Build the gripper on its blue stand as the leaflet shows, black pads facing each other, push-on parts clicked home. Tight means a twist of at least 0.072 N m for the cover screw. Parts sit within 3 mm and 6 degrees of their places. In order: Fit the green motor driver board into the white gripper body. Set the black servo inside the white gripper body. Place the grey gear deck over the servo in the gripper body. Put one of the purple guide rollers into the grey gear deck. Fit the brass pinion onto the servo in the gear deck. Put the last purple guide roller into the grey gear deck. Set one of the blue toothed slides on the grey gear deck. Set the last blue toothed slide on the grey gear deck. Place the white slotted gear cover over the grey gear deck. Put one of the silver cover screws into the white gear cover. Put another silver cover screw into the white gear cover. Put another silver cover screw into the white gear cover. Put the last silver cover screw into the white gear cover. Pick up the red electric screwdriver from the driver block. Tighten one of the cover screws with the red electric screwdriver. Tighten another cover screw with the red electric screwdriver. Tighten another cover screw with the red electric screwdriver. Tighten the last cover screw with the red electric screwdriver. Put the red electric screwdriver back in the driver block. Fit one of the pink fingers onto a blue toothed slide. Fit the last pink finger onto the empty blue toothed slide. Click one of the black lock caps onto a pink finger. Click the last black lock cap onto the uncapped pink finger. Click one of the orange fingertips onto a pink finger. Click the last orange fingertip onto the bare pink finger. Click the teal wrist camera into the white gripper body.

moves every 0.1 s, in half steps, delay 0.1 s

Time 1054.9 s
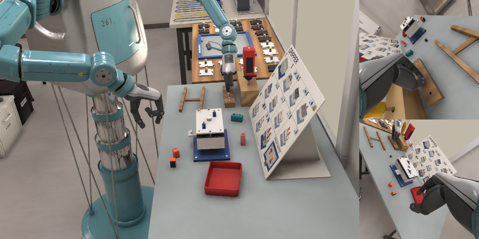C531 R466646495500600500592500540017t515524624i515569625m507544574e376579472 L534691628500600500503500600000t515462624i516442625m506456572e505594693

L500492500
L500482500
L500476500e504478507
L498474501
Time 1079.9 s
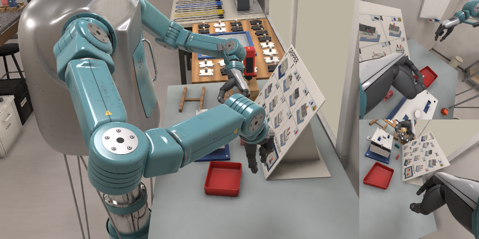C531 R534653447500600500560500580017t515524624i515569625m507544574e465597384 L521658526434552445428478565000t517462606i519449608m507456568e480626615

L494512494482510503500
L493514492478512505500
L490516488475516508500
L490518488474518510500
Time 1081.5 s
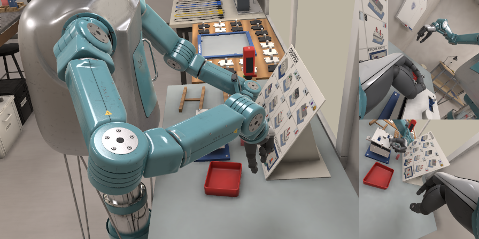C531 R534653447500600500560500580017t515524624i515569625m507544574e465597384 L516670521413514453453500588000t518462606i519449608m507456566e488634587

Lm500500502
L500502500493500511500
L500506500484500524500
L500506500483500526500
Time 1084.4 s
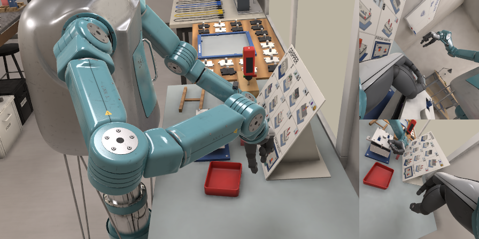C531 R534653447500600500560500580017t515524624i515569625m507544574e465597384 L516672521416490447447495585000t518462606i519449608m507456568e489635580

L498506501t499496498
L498506501m500499498
hold
hold
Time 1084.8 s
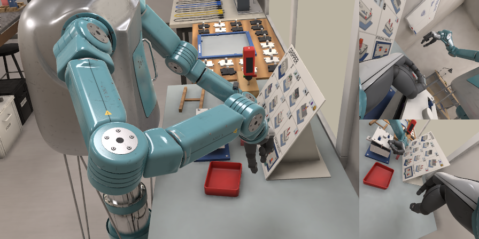C531 R534653447501600500560500580017t515524624i515569625m507544574e465597384 L516672521416491447447495585000t519462606i520449608m507455565e490634579

hold
L498504501499500498500
L500502500502500493500
L498502501504500493500
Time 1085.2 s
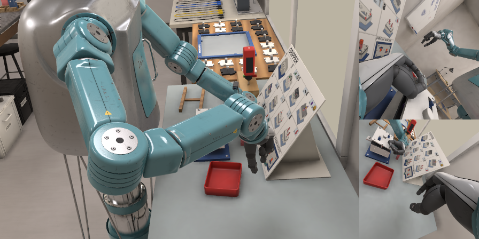C531 R534653447500600500560500580017t515524624i515569625m507544574e465597384 L516673521416493447447494585000t519462606i520449608m507455565e490635580

L498502501504502493500
L498502501501502491500
L500502500502500493500
hold
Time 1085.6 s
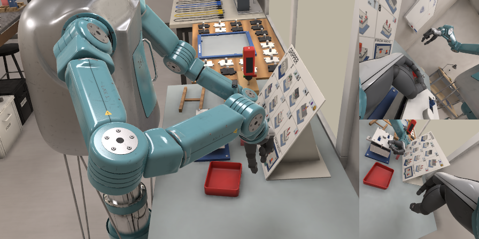C531 R534653447500600500560500580017t515524624i515569625m507544574e465597384 L516673521415501447447495585000t519462606i520449608m507455565e488635584

L500502500499500498500
hold
hold
L501500504
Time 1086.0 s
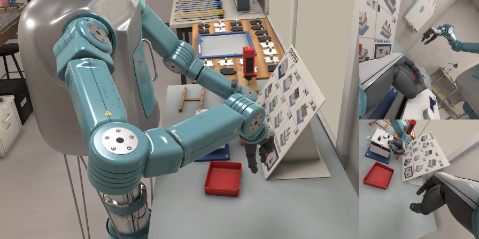C531 R534653447500600500560500580017t515524624i515569625m507544574e465597384 L516673520415502447447495585000t519462607i520449608m507455565e488635584

Lt499497498i500503498
L501500504t500499499i500501499
Lt500501500i500499500
Lt500502500
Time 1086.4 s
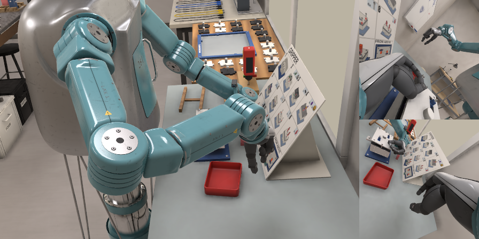C531 R534653447500600500560500580017t515524624i515569625m507544574e465597384 L516673521415502447447495585000t519463606i519449608m507455565e488635584

Lt500502500i500498500
Lt500503500i500497500
Lt500506500i500493500m500500501
Lt499511501i499490500m500501505
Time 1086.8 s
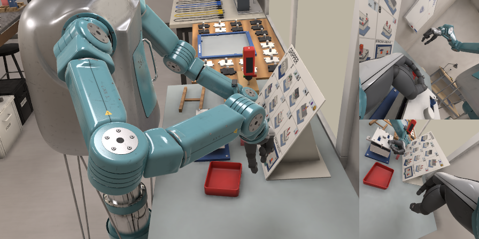C531 R534653447500600500560500580017t515524624i515569625m507544574e465597384 L516673521415502447447495585000t519465606i519446608m507455565e488635584

Lt499511501m500500506
Lt498508501m500500506
Lt498504499m499501504
Li499500499m499501503
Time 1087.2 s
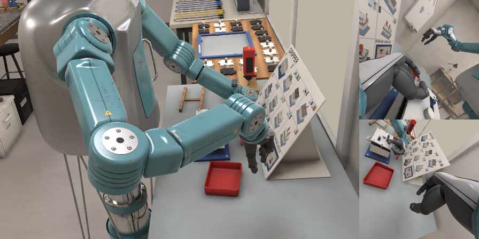C531 R534653447500600500560500580017t515524624i515569625m507544574e465597384 L516673521415502447447495585015t517477607i518437608m506456573e488635584

Lt499500498
Lt499498499m500500501
Lt499497499
Lt499497499
Lt499498499
Lt499498499
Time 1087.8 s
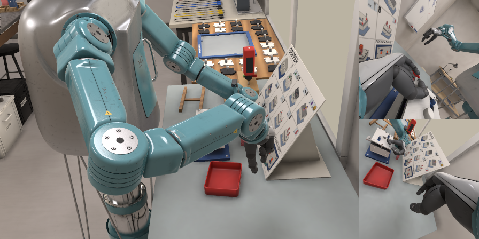C531 R534653447500600500560500580017t515524624i515569625m507544574e465597384 L516673521415502447447495585011t517473605i518437608m506457574e488635584

L500498500t499499500
L500468500
L500430500
L500436500t501499502
L500472500t501498501
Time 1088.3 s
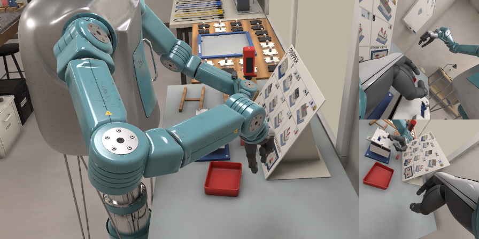C531 R534653447501600500560499580017t515524624i515569625m507544574e465597384 L516663521415502447447495585010t517472605i518437608m506457574e484636591

Lt501497501
L500500500
hold
hold
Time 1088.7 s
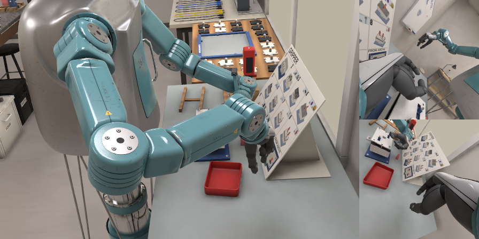C531 R534653447500600500560500580017t515524624i515569625m507544574e465597384 L516662521415502447447495585007t517469606i518437608m506457574e484636592

Lt500502503i499497505
Lt501511512i498486514
Lt500526518i497470517
Lt499536513i498467510
Lt498530505i500474502
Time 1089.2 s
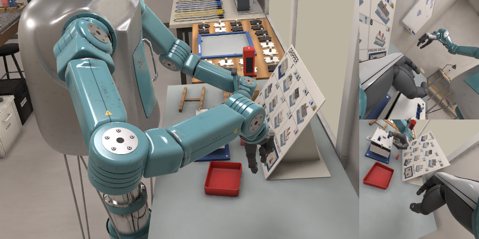C531 R534653447500600500560500580017t515524624i515569625m507544574e465597384 L516663521415502447447495585027t518480619i515421622m506457574e484636592

Lt498518499i501487498
Lt499508499
Lt499504499
hold
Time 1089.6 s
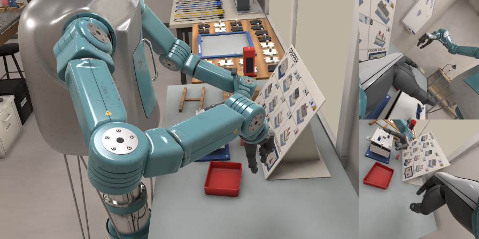C531 R534653447500600500560500580017t515524624i515569625m507544574e465597384 L516663521415502447447495585072t515512623i515395624m506457574e484636592

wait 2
L504494511505500494500t500499500i500504501
L505488524509498489500t500493502i500513502
L506484534513498481500t500488501i500518501e494482550
L509480541516498476500t500485501i500514501
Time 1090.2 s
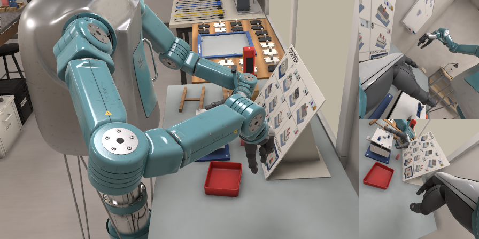C531 R534653447500600500560500580017t515524624i515569625m507544574e465596384 L517661524416509447446495584064t515509624i515404625m506457574e483634598

L510476547517498474500t500488500i500512500
L511476551519498473500t500489500i500513500
L510476551521496473500t500488500i500512500
L510476551521496473500t500489500i500512500
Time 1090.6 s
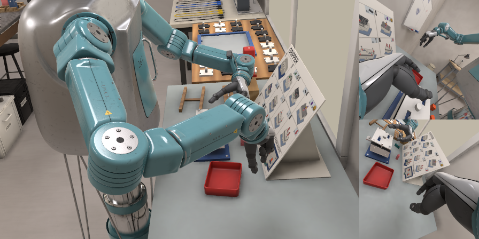C531 R534653447500600500560500580017t515524624i515569625m507544574e465596384 L519658533420529448444495583042t515494625i515419625m506457574e482630607

L510476551521498475500t500490500i500511500
L511476551521498475500t500491500i500505500
L510478547520498475500t500490500i500504500
L507480542516498478500t500500499
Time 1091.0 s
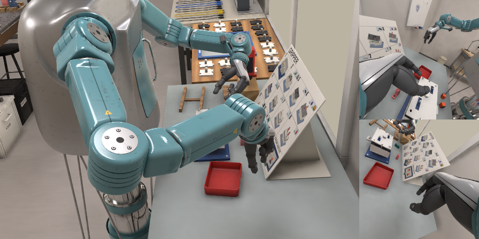C531 R534653447500600500560500580017t515524624i515569625m507544574e465596384 L522654544429553453441493581022t515481625i515432626m506457574e479623619

L505482536515498481500t500498499i500507499m500500499
L505486530512498486500t500498500i500501500m500500501
L505490524509500489500t500496500m500500501
L503492516508500491500t500496500m500500501
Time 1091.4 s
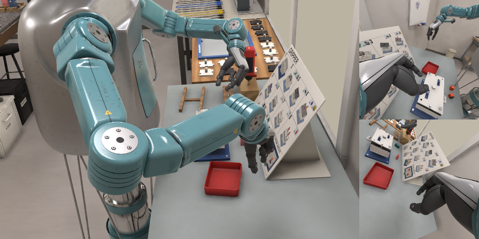C531 R534653447500600500560500580017t515524624i515569625m507544574e465596384 L524650553440568459439493579016t516477624i516435625m506457574e476616626

L500496508t500499500i500501500
Lt500496499i500506498m500500498
Lt499500500i500501500m500499500
Lt500496499i500503499m500500499
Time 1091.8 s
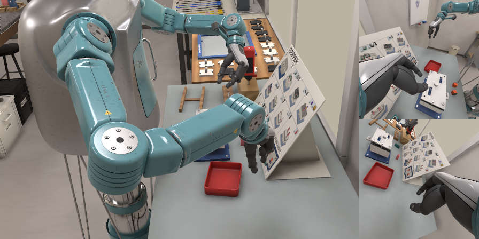C531 R534653447500600500560500580017t515524624i515569625m507544574e465596384 L524649555442571461438493578011t516473624i516438625m506457573e476615627

L500500500t500495499i500503499m500500497
Lt500499501i499497501m500500501 B497505496
Li499496501 B492513489
L499500502m500500502 B487521480
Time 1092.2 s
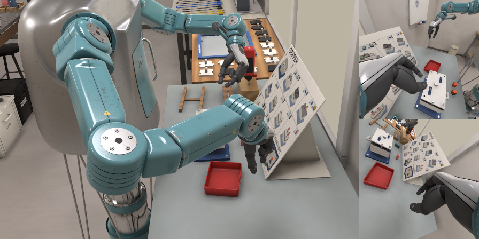C531 R532653448500600500561499579017t515524624i515569625m507544574e461596386 L524649555441571462440493579010t515471624i515436625m506456574e476615629

Lt500501500 B483530472
B479538465
B475544459
B472550455
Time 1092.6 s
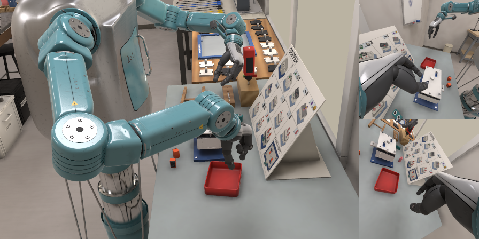C531 R517653454500600500569499572017t515524624i515569625m507544574e440596400 L520649562437571468448493585012t515472624i515435625m506456574e480616640

B470554451
B468557448
B468558447
B468558447
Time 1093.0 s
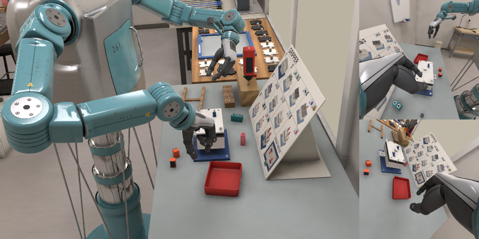C531 R494653468501600500579499561017t515524624i515569625m507544574e410596426 L514649574433571478462493592012t515472624i515435625m506456574e487616657

B469556448
B470553451
B473549455
B476544459
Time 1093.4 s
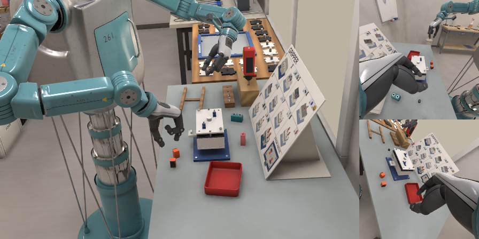C531 R475653484501600500588499548017t515524624i515569625m507544574e385596455 L511649586431571488477493597012t515472624i515435625m506456574e497616672

B479537465
B483529473
B487521481
B493512489
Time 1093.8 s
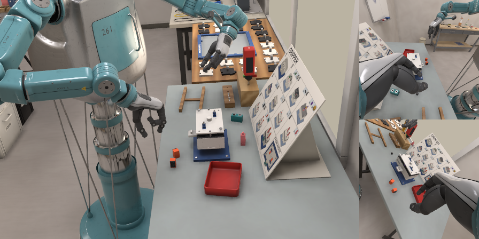C531 R465653495501600500592499540017t515524624i515569625m507544574e373596473 L510649593430571494485493599012t515472624i515435625m506456574e503616680

hold
hold
hold
hold
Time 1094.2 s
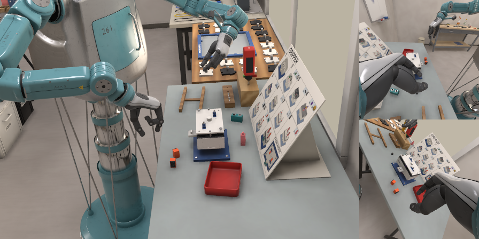C531 R465653495500600500592500540017t515524624i515569625m507544574e373596474 L510649593430571495486493599012t515472624i515435625m506456574e504616680

hold
hold
hold
L504512507502500493500
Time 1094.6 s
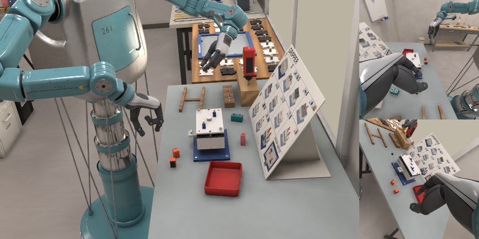C531 R465653495500600500592500540017t515524624i515569625m507544574e373596474 L510649593430571495486493599012t515472624i515435625m506456574e504616680

L512524517502500485500
L517536528501498477500
L521542535503498470500
L525546540505498467500
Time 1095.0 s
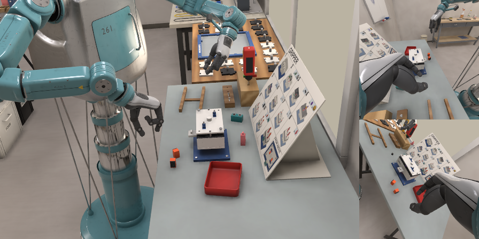C531 R465653495501600500592500540017t515524624i515569625m507544574e373596475 L513656597440580495484494599012t515472624i515435625m506456574e503615683

L530548543504498465500
L533548546506498465500
L535548546506498465500
L536548543503498463500
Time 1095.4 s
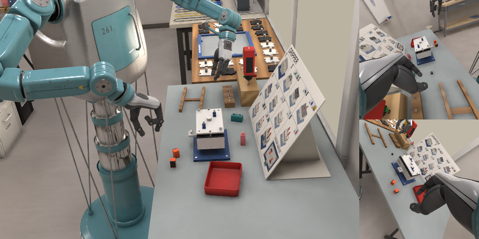C531 R465653495501600500592500540017t515524624i515569625m507544574e373596475 L522668608465594498481495598012t515472624i515435625m506456574e498611692

L538548543503496463500
L535546539504496465500
L533546534505498469500
L524544524504498474500
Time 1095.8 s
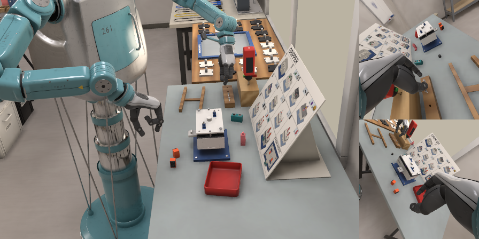C531 R464653495501600500592500540017t515524624i515569625m507544574e373596475 L531678616489599499479498598012t515472624i515435625m506456574e495609697

L517540514502498479500
L508536506500498487500
L502530501
L500518500501500498500
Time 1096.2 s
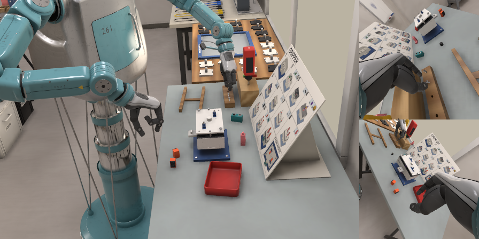C531 R464653495501600500592500540017t515524624i515569625m507544574e373596475 L533686618500600500477500597012t515472624i515435625m506456574e493612697

L500506500
hold
hold
L499512502
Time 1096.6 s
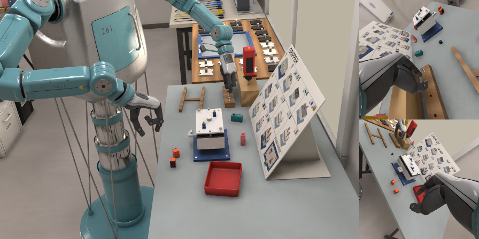C531 R464653495501600500592500540017t515524624i515569625m507544574e373596475 L533687618500600500477500597012t515472624i515435625m506456574e493612697

L499524502
L498522501
L498512501
L500506500
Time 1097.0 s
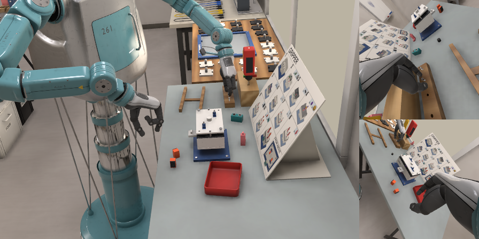C531 R465653495500600500592500540017t515524624i515569625m507544574e373596475 L533691618500600500477500597012t515472624i515435625m506456574e492614696

hold
L500500500
Lt500497500i500503500
Lt500495500i500505500
Lt500495500
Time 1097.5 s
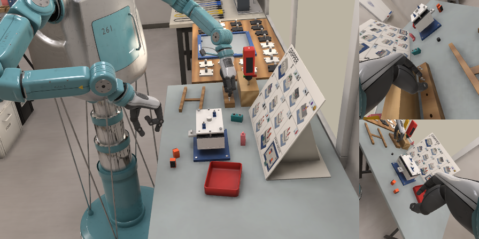C531 R465653495501600500592500540017t515524624i515569625m507544574e373596475 L533691618500600500477500597010t515471624i515436625m506456574e492614696

Lt500496500i501505500
Lt500496500i501505500
Lt500496500i501505500
Lt500496500i501505500
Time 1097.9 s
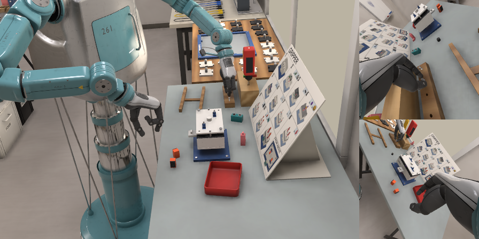C531 R465653495500600500592500540017t515524624i515569625m507544574e373596475 L533691618500600500477500597001t515466624i516442626m506456574e492614696

Lt500498500i500501500
Lt500498499i500503499m500500499
Lm500500498
hold
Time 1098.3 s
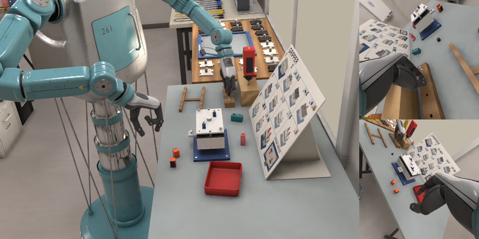C531 R464653495501600500592500540017t515524624i515569625m507544574e373596475 L533691618500600500477500597000t515465624i516443626m506456574e492614696

Lm500500498
hold
hold
L500492500
L500482500
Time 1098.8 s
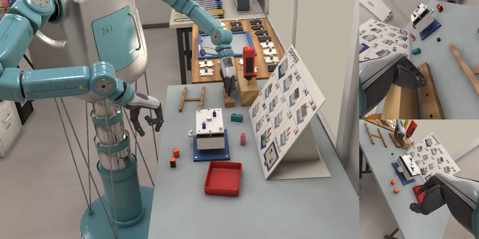C531 R465653495500600500592500540017t515524624i515569625m507544574e373596475 L533690618500600500477500597000t515465624i516444626m506456571e492614696

L500476500
L500472500
L499464496
L496456487500502500500
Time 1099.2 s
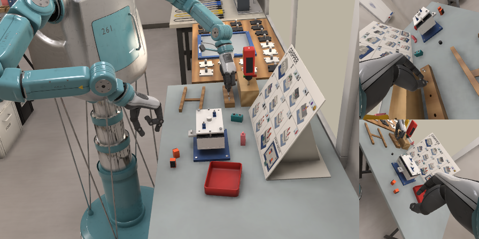C531 R465653495501600500592500540017t515524624i515569625m507544574e373596475 L533685618500600500477500597000t515465624i516444626m506456571e493612697

L489448466500504500500
L480446441500506500500
L473448420500506500500
L469452407500506500500
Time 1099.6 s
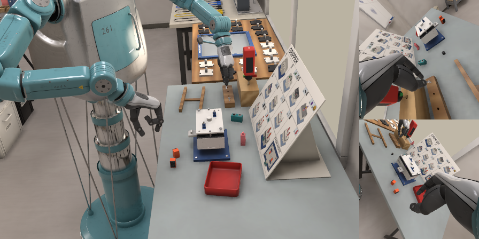C531 R464653495500600500592500540017t515524624i515569625m507544574e373596475 L529673607501600500481500598000t515465624i516444626m506456571e496612694

L467458401500508500500
L467462399500508500500
L466466397500508500500
L466470397499508498500
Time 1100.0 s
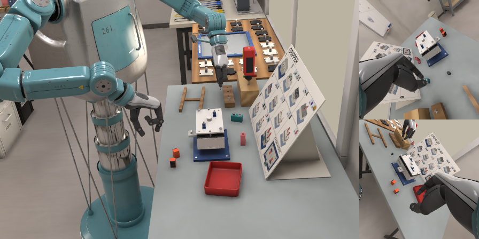C531 R465653495500600500592500540017t515524624i515569625m507544574e373596475 L521665585501600501486499599000t515465624i516444626m506456571e500621678

L466474395499508498500
L466478395500508500500
L468480395498508501500
L467482393498508501500
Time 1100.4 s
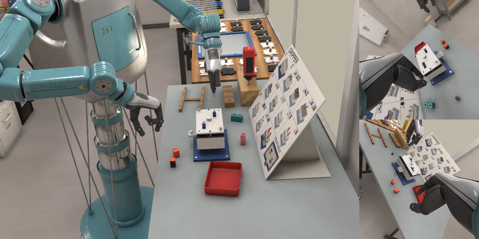C531 R465653495500600500592500540017t515524624i515569625m507544574e373596475 L515660566501600501492499600000t515465624i516444626m506456571e503626662

L465486394500508500500
L465490394500508500500
L466494397498508501500
L468498403498508501500
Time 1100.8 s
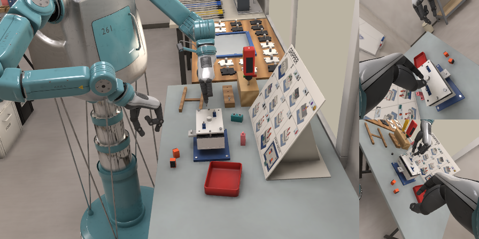C531 R465653495500600500592500540017t515524624i515569625m507544574e373596475 L506658540501600501498499600000t515465624i516444626m506456571e502627634

L474506414498506501500
L478510427498506501500
L484520448
L490528468498502501500
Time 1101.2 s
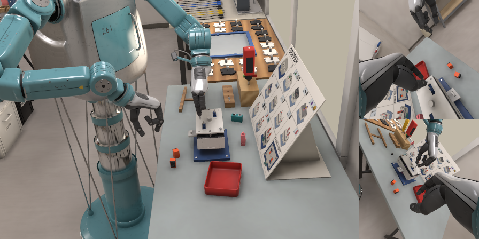C531 R464653495500600500592500540017t515524624i515569625m507544574e373596475 L500660525500600501503499600000t515465624i516444626m506456571e498624619

L495532485
L499532496
L500520500
hold
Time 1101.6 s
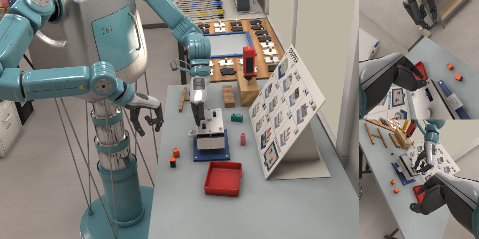C531 R465653495500600500592500540017t515524624i515569625m507544574e373596475 L500666523499600500503500600000t515465624i516444626m506456571e496626618

hold
L501502502499500498500
L501504502
L500506500
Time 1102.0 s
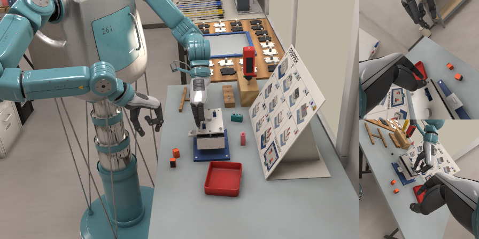C531 R465653495500600500592500540017t515524624i515569625m507544574e373596475 L500666523500600500503500600000t515465624i516444626m506456571e496626618

L500506500
L500506500
L500504500
L500502500
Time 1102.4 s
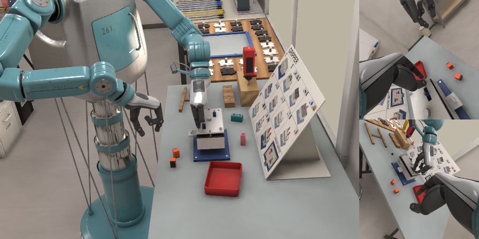C531 R465653495500600500592500540017t515524624i515569625m507544574e373596475 L500667523500600500503500600000t515465624i516444626m506456571e496626618

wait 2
L500508500
L500514500
L500518500
L500516500
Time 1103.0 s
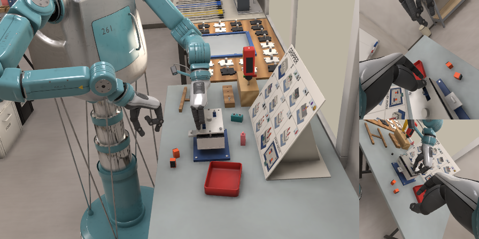C531 R465653495500600500592500540017t515524624i515569625m507544574e373596475 L500669523500600500503500600000t515465624i516444626m506456571e495627618

L500512500
L500506500t500499500
Li500501500
L500502500t500501500i500499500
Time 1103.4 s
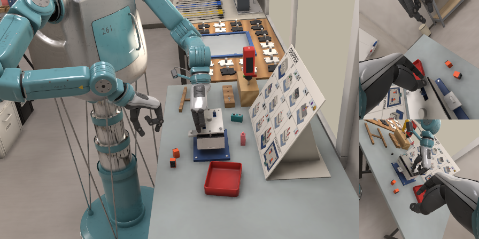C531 R465653495501600500592500540017t515524624i515569625m507544574e373596475 L500672523500600500503500600000t515465624i516444626m506456571e495627618

Lt500501500i500498500
Lt500502500i500498500
Lt500503500i499497500
Lt500505500
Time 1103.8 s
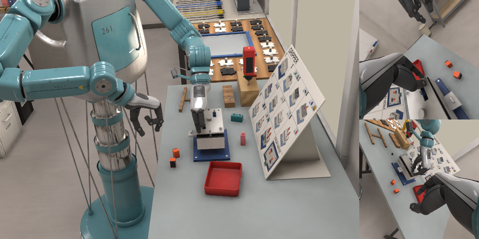C531 R464653495501600500592500540017t515524624i515569625m507544574e373596475 L500672523500600500503500600002t515465624i516442626m506456571e495627618

Li500498500
Lt500504500
Lt500503500i500499500
hold
